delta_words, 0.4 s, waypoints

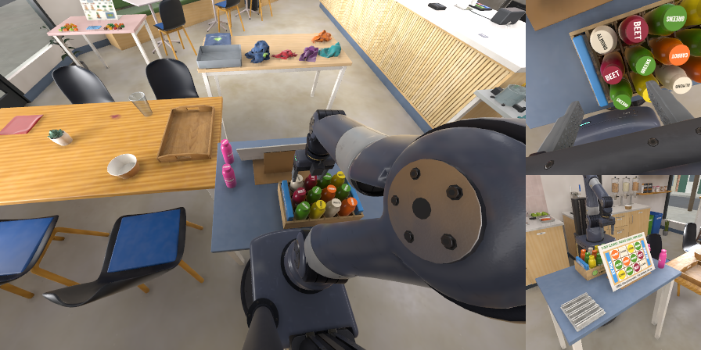R 151 503 316, 0 100 0, 100 0 8, 80. Base. Head -6 57. Camera 1602, 0 84 54, 100 0 0

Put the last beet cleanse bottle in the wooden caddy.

done
